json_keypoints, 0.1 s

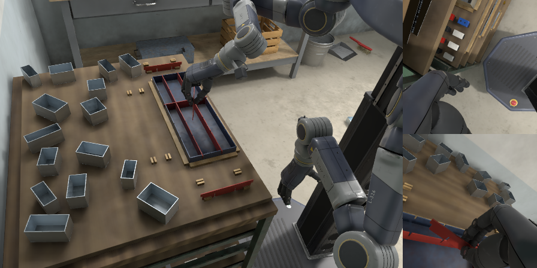R 445 -156 990, 14 -2 -99, 98 -16 14, 0, tips 15 40 124, 23 53 125, 6 52 125, -10 43 56, -22 41 51. L 140 89 820, -60 23 -76, -75 15 64, 96, tips 15 12 123, 21 -106 124, 4 -106 125, -13 -107 122, -28 -104 102. Base. Camera 598 569 1576, -18 -69 -70, -98 19 6
{"right": {"points": [428.2, -153.9, 1108.6, 435.0, -154.6, 988.4, 454.6, -157.8, 991.2], "thumb": [14.9, 40.1, 123.8], "index": [23.3, 52.7, 125.0], "middle": [6.1, 52.2, 125.1], "ring": [-9.9, 43.0, 55.8], "little": [-21.7, 41.4, 50.6]}, "left": {"points": [212.4, 61.3, 911.8, 96.3, 97.3, 857.1, 183.9, 80.1, 783.0], "thumb": [15.1, 12.0, 123.1], "index": [21.1, -105.7, 124.2], "middle": [4.0, -106.2, 125.3], "ring": [-12.5, -106.9, 121.6], "little": [-28.1, -104.4, 102.2]}, "base": [0.0, 0.0, 0.000]}

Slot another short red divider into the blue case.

{"right": {"points": [434.6, -177.1, 1108.0, 440.1, -180.0, 987.7, 458.5, -187.5, 990.4], "thumb": [16.0, 51.2, 119.8], "index": [22.1, 47.9, 123.2], "middle": [5.5, 46.3, 121.9], "ring": [-10.3, 42.4, 56.0], "little": [-21.0, 40.6, 51.1]}, "left": {"points": [212.3, 61.2, 911.8, 96.2, 97.3, 857.1, 183.7, 80.2, 783.0]}, "base": [0.0, -0.2, 0.000]}
